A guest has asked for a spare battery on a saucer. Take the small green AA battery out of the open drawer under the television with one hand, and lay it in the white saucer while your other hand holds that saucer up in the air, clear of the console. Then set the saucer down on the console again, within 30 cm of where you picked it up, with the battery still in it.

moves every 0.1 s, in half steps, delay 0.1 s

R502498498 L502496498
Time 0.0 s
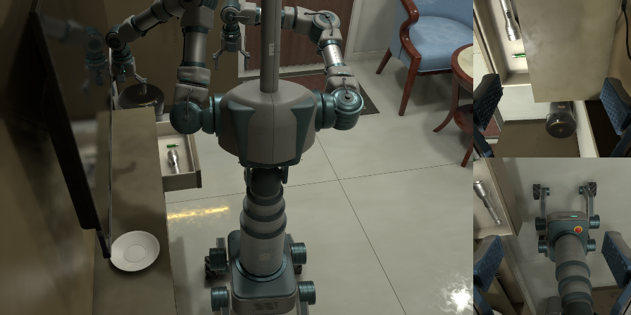C542 R491722630500600501600500509096e571679621 L402731597500600500400500491096e470636580

B500496502
B500486508
B500472515
B500459522
R518494500 B501448528
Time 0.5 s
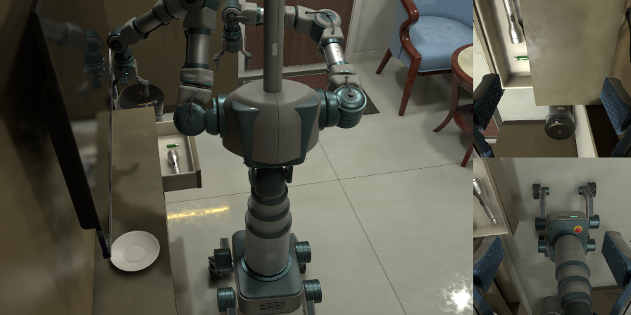C542 R496723629500600501599499514096e578679624 L408731592501600500401501487096e480635579

B501442531
B501440533
B501441533
B501446530
B500454526
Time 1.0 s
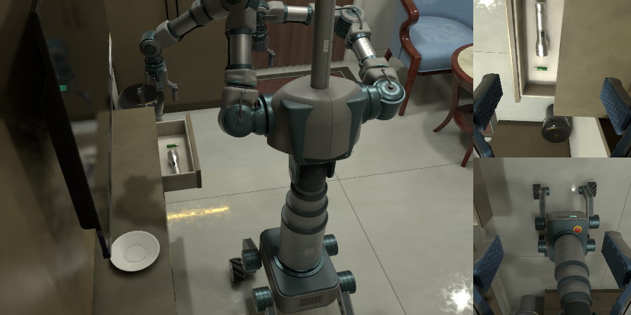C542 R519722631499600500597501526096e597679634 L437730583499600500403499475096e504635578

B500464520
B500476514
B500489506
B501497504
B501499509
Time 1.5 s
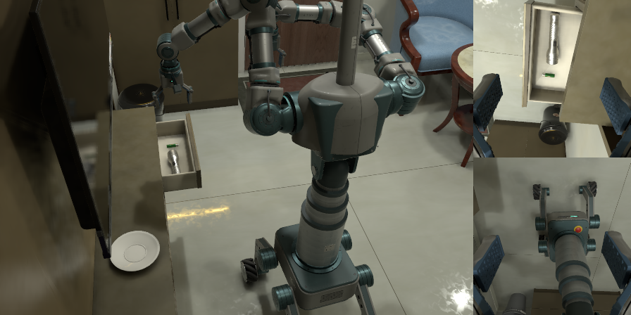C542 R522722631499600500595501530096e600679638 L442730580500600500404500471096e510636578

B502497516
B503494523
R510496501 B504493530
B505492537
B506491543
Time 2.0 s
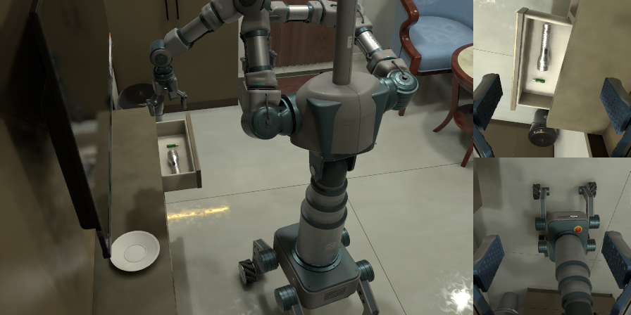C542 R515722628499600500592500539096e593679643 L440730569500600500408500462096e509636575

B506490550
B507490556
B509489560
B509488565
B509487570
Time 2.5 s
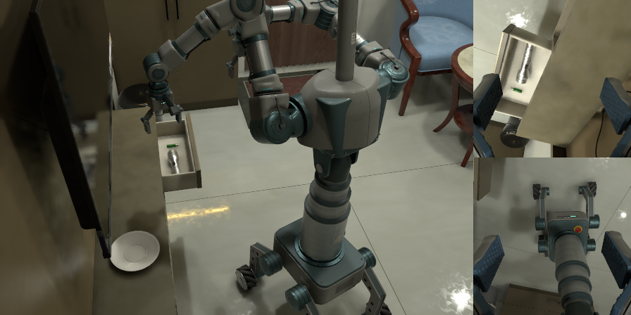C542 R499723618500600500581500558096e572679650 L439731545500600500418500443096e505635565

B510486573
L504496499 B511485576
B511485579
B511485581
B511484582
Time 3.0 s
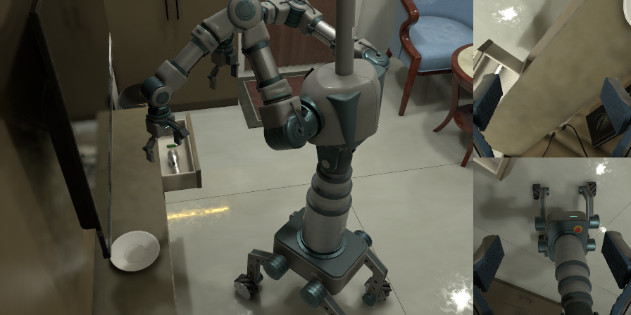C542 R482722601500600500561500579096e543679653 L446731514500600500438500421096e504635552

B512484583
B512484584
B512484584
B511484582
B511485580
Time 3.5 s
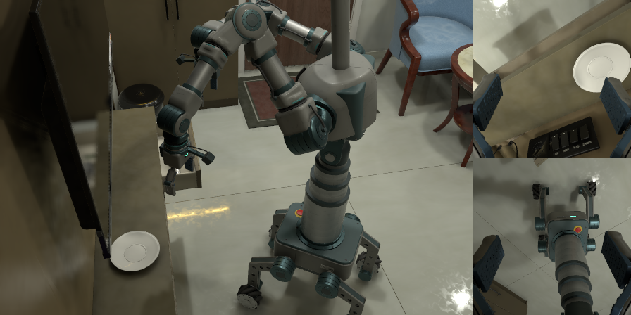C542 R470723578500600500533500594096e512679646 L463731483500600500466500406096e506635538

B511485578
B510485575
B509486572
B509487568
B509488563
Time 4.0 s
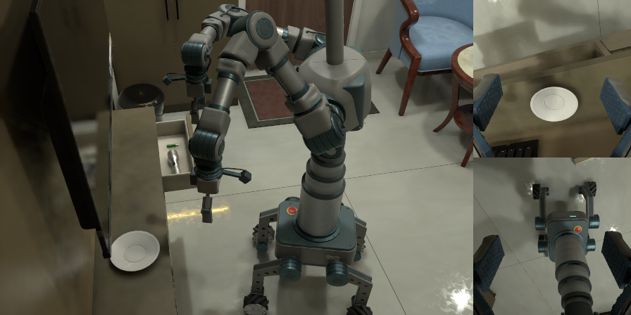C542 R467722555500600500506500600096e487679632 L486730462500600500494500400096e512635526

B508489558
B507490552
B506490547
B506492541
B505493534
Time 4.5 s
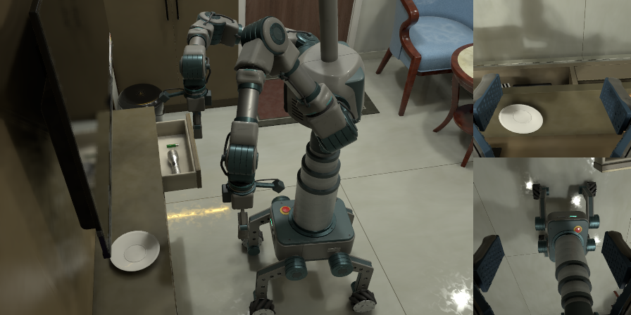C542 R468722539499600500486500599096e473679618 L505731451500600500513500401096e518635520

B503495528
B502496521
B502497513
B501498507
hold
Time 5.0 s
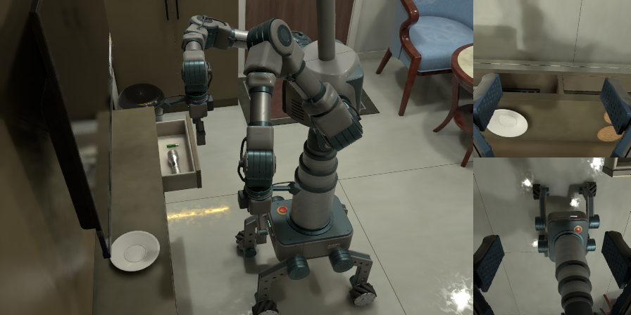C542 R469723533500600500479500598096e468679613 L512731448500600500520500402096e520635517

hold
hold
hold
R496506519500500500460
R491516538500500500460
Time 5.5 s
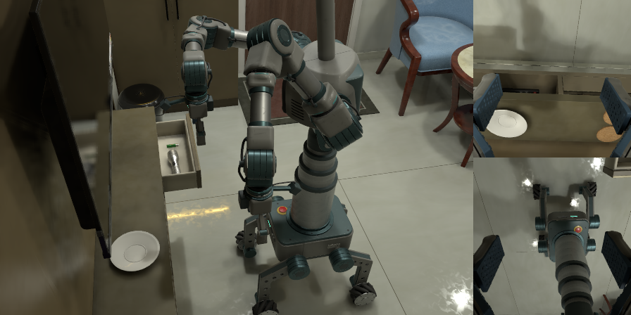C542 R468723534499600500479500598096e468679614 L512731448500600500520500402096e520636518

R482530563500500500460
R473542586500500500460
R469550599500500498467
R468554603
R470554605
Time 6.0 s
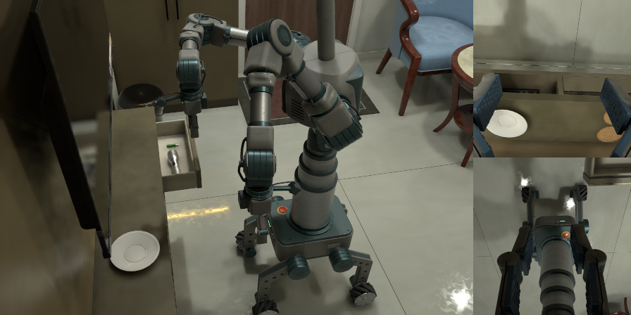C542 R460737559500600499479501598038e465688637 L512731449500600500520500402096e520636518

R470554605e511530595 L502496502500500500460
R468554603e516530591 L502496502500500500460
R468552603 L502498502500500500460
R470556605 L502498502500500500460
R468552603 L500496500498500500460
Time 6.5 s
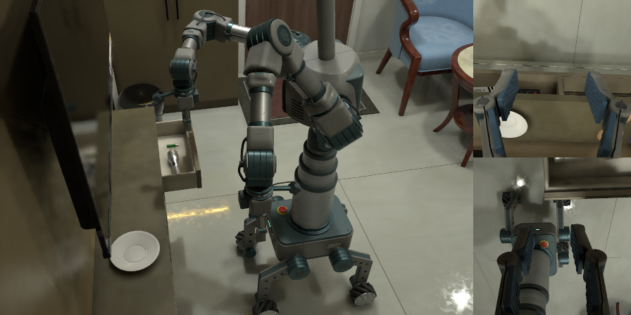C542 R450753588500600499479501598038e470697663 L512730449500600500520500402039e520635517

R470554603 L502496502498500500472
R468554603
R468554603e539520561
R467554601 L502498500
R467552601
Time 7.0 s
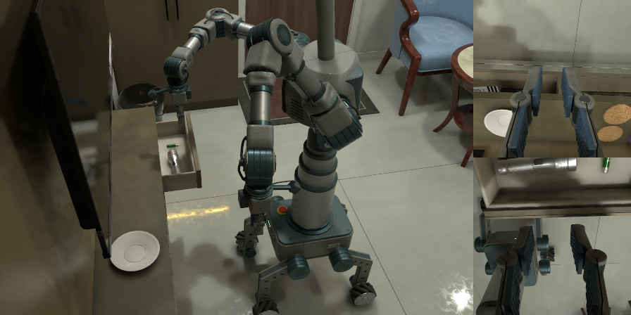C542 R441767613500600500479500598038e481704683 L512730449500600500520500402020e520636518

R469552599
R470556591
R474562576
R480572547
R485578520
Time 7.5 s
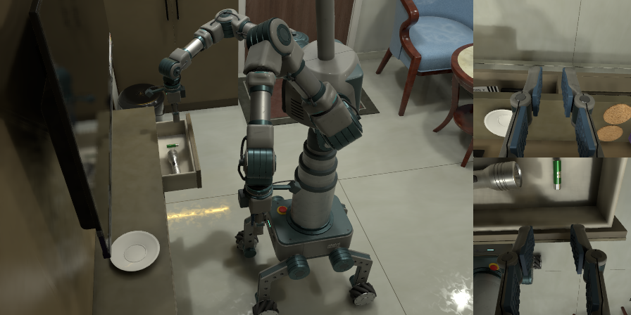C542 R433785636500600500479500598038e488711691 L512730449500600499520500402020e520636518

R488580504e483528478
R492576497e480526474
R495556495
R499534494
R499512494
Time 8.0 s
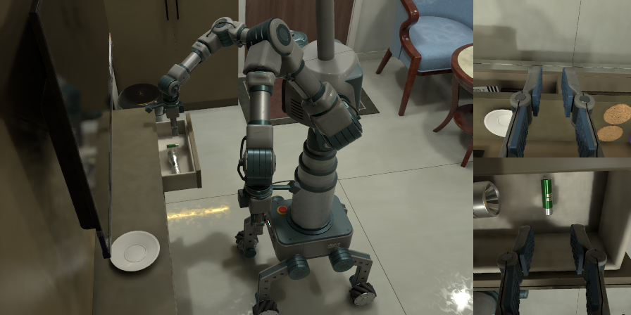C542 R431804636500600500479500598038e485717686 L512730449500600499520500402020e520636518

R501500496
hold
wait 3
R502494498 L504498497
R501492496
L504496497
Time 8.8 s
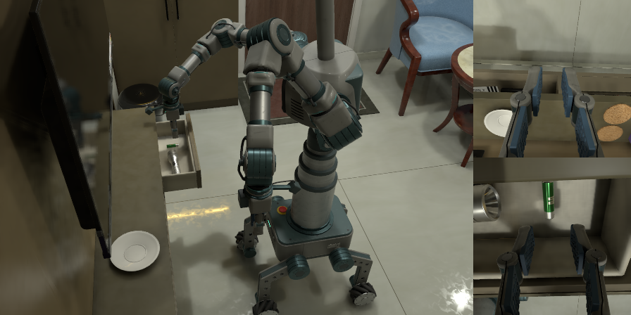C542 R430803636500600500479500598038e485717686 L512730449500600499520500402020e520636518

hold
hold
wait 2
L504500497
L506500497500500498500
L509502495499502496500
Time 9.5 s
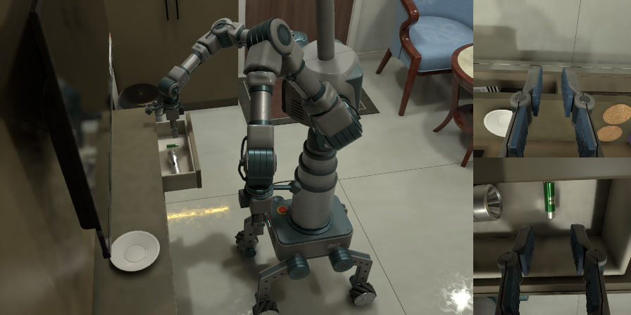C542 R430803636500600500479500598038e485717686 L512730449500600499520499402020e520636518

L511502492499502494500
L513502492499502492500
L517504490498502488500
L518504487498502486500
L520504487496504486500
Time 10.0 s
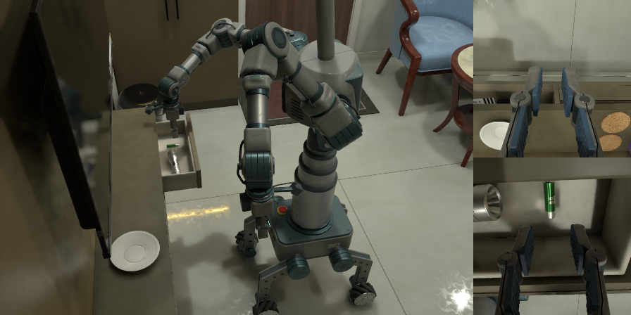C542 R430803636500600500479500598038e485717686 L516732446510600498518497402020e516639517

L524504485496506484500
L528504484497504480500
L528504482497504478500e462538501
L530502480495506476500e460542503
L532500480495508475500e464542503
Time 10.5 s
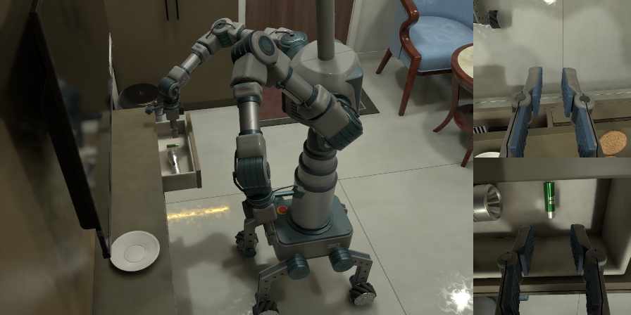C542 R430803636500600500479500598038e485717686 L522733442528596494512490401020e509646517

L534498479496508472500e464544503
L535496479496506470500e462550503
R502496500 L533494477496508468500e462554503
L533490477495508466500
L533486475495510462500
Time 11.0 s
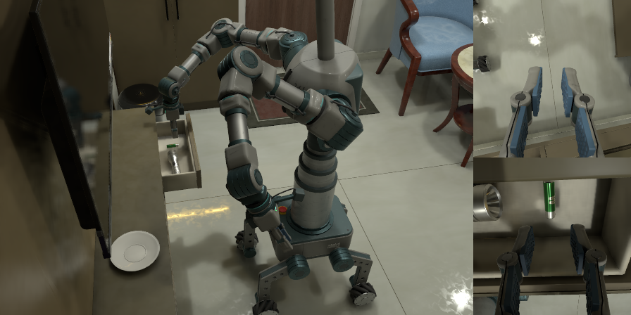C542 R431803636500600500479500598038e485717686 L531732436553584488501485401020e500658518

L533482475495510460500
L529478476494510458500e465572509
L523474477494510456500e465582511
L519472477494510454500e469584512
L513468478494512452500e473582510
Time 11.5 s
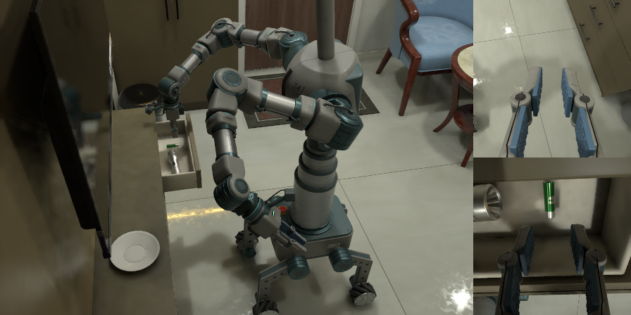C542 R431803636500600500479500598038e485717686 L538726430580556478485483403020e491677519

L507464479495512450500e479584511
L499462480495512448500e483590508
L489462481493514448500e488596514
L478464485493514446500e492600517
L470464490494512444500e500600512
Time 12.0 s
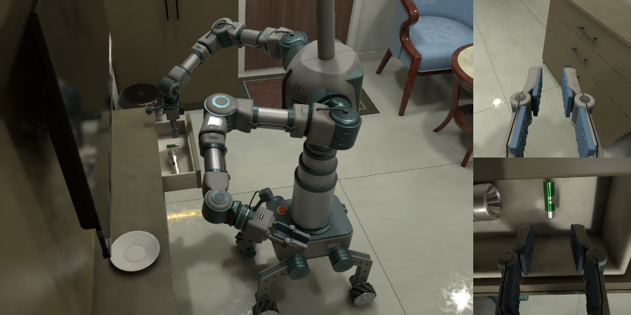C542 R431803636500600500479500598038e485717686 L536716425593512465466490406020e487700523

L475466495496508444500e506602511
L492468499499502450500e511602505
L517470504502492457500e515602494
L540464513505482465500e522602483
L555458521508476473500e529604476
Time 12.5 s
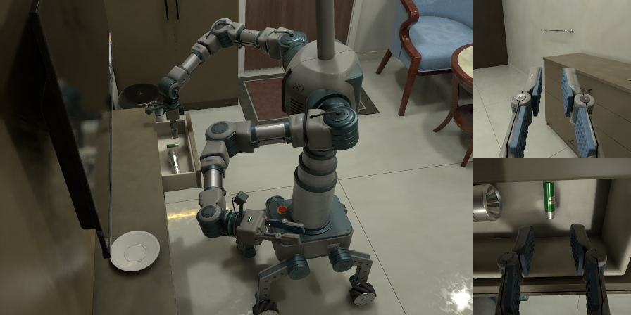C542 R430803636500600500479500598038e485717686 L536708426591473468468507405020e491727523

L554456527509476479500e537604475
L543456533508478483500e545602474
L529456538508482483500e553600475
L516454540509486481500e561598474
L499450538513484480500e564588463
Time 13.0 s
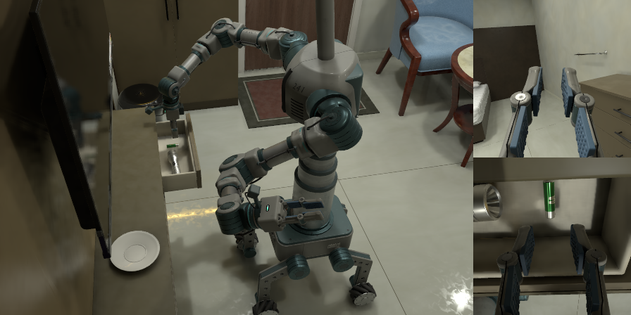C542 R431803636500600500479500598038e485717686 L545696436589458481488519403020e503754517

L481446535519478479500e557568446
L466446533521468479500e547546433
L454446533522460481500e542528420
L450448533522454483500e538516412
L446456536522452485500e538508410
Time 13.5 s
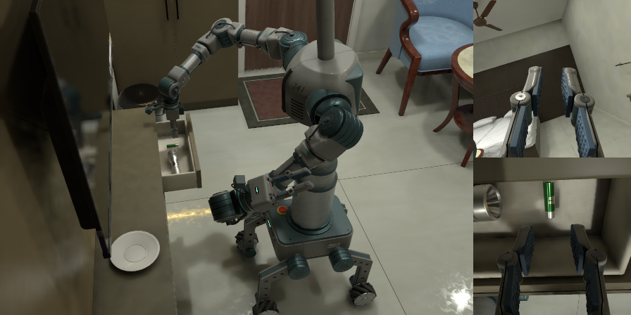C542 R431803636500600500479500598038e485717686 L533680447583444500526540412020e516765499

L443468538520450487500e540504412
L441480540521448489500e544498411
L441492540519448493500e549494413
L443506544514444496500e553488412
L459520558494432497500e566486408
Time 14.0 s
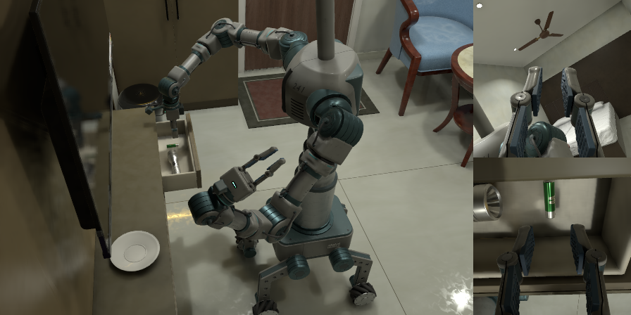C542 R430803636500600500479500598038e485717686 L516679459572436528566549443020e529765476

L494524575457428494500e576488417
L521520582429436481500e569494442
L524516575421440468500e556500464
L510518561428436457500e549502475
L492522542439428450500e550502479
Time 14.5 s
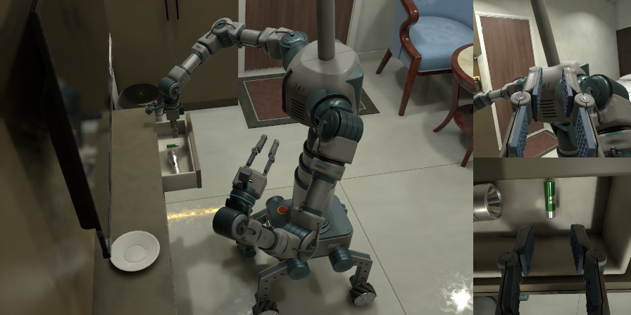C542 R431803636500600500479500598038e485717686 L519685477528460587596505471020e547765462

L478524519450422444500e550500479
L471522494462414443500e548498479
L467520468474408443500e552498483
L477518453494412438500e561500488
L499518464521442433500e570508495
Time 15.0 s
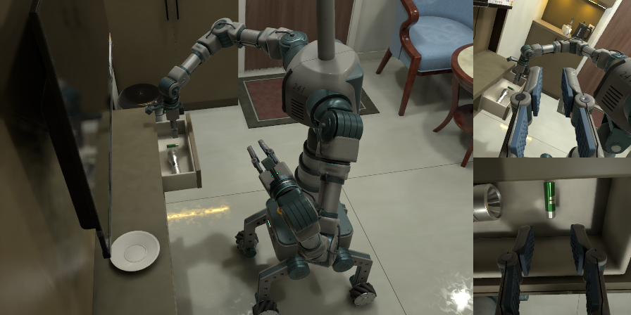C542 R431803635500600500479500598038e485717686 L512692474439498580568447550020e562765458

L518522502551486427500e574516506
L533520534574526421500e577520518
L544514542588548417500e578518522
L551504531593558415500e578512524
L549496516595562410500e580506523
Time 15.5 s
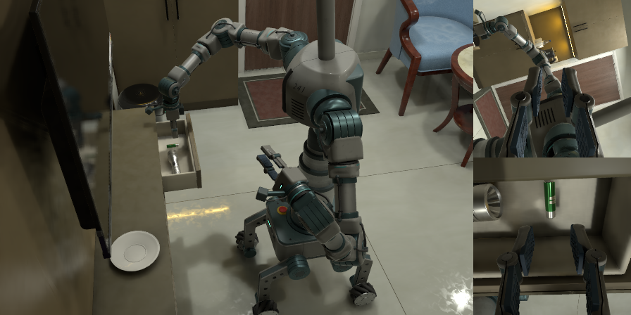C542 R431803636500600500479500598038e485717686 L520697480456481588515402486020e584769462

L544490496593562411500
L537488479591564411500
L527490464589568413500
L517494445593570415500
L490498427599560424500
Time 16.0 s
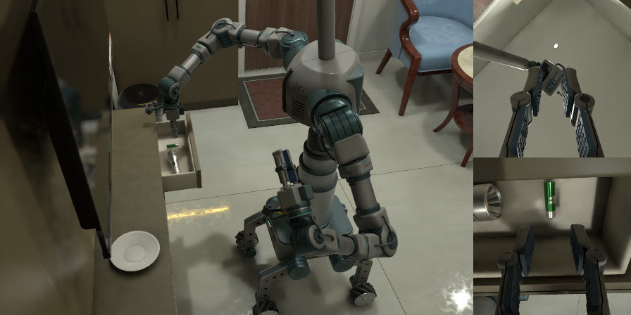C542 R431803636500600500479500598038e485717686 L528695470471430566419482445020e606767468

L439504424589526445500e537482503
L397510443556482470500e500486482
L383514470518452483500e474494473
L389514489494442489500e464498475
L399516500482442488500e464498475
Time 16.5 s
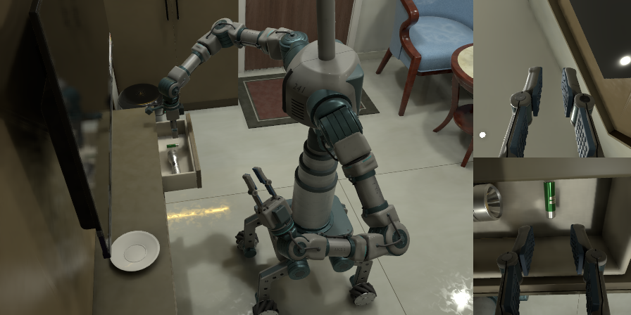C542 R430803635500600500479500598038e485717686 L504699459447421531432519429020e606764465

L408522506476444483500e468496476
L413526510471448480500e470494476
L417528511465452481500e468490474
L423532513461454479500e468490476
L429538516459458477500e471488478
